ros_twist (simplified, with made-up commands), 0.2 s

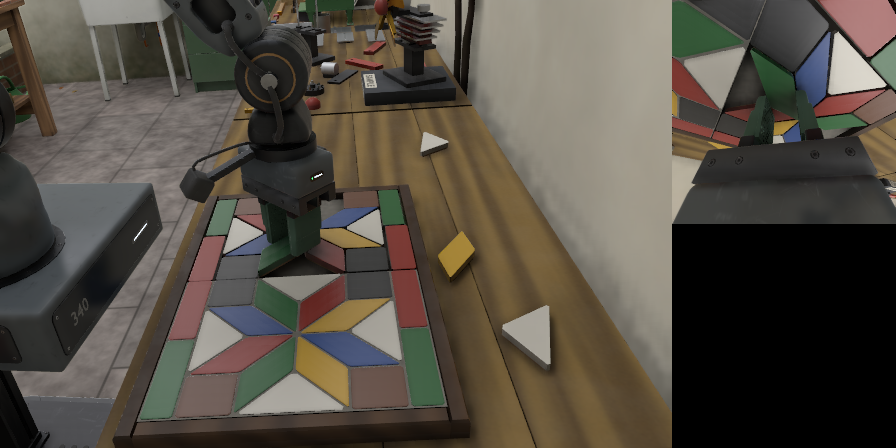R 413 29 28, 0 0 -100, -78 63 0, 30. Camera 541 -528 365, -12 86 -50, 99 10 -6

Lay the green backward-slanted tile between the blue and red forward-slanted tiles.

twist: {linear: {x: 0.000, y: 0.001, z: -0.007}, angular: {x: 0.00, y: 0.00, z: 0.00}}
gripper: {position: 0.045}
